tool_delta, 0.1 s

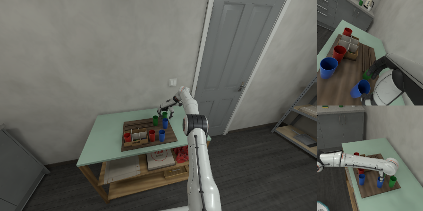R 66 620 779, -1 100 -1, -98 0 22, 60, tips 21 26 177, 34 107 178, 9 107 178, -14 57 94, -30 55 85. Camera 770, 0 54 84, 100 0 0

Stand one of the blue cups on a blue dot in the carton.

R498499502501499500499t500500500i500500500m500500500r500500499l501500500
